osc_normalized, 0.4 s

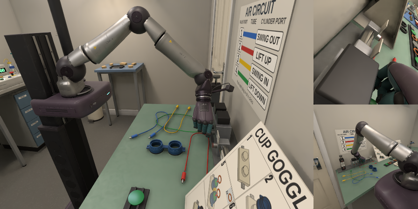R 634 -22 39, 3 0 -100, 0 -100 0, 1, tips 16 34 106, 19 55 108, 6 45 63, -10 43 56, -22 42 51. Base. Camera 585 -603 454, -23 87 -43, 97 22 -7

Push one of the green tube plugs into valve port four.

[-0.059, -0.007, 0.056, 0.000, 0.000, 0.000, 0.83, -0.013, -0.100, 0.032, -0.026, 0.133, 0.050, 0.000, -0.003, 0.010, 0.001, -0.004, 0.007, 0.000, 0.000, 0.000, 0.002, 0.001, 0.001]
